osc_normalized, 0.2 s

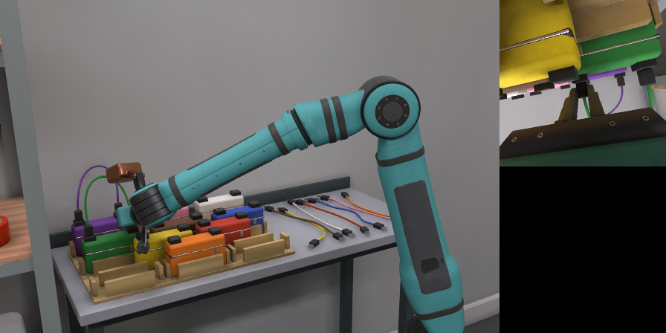R 732 373 126, 84 -29 -46, 33 94 0, 19. Base. Camera -441 1145 645, 67 -69 -27, -72 -69 -3

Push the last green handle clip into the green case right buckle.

[-0.001, 0.002, 0.001, -0.003, -0.009, 0.001, 0.46, 0.000, 0.000, 0.000]
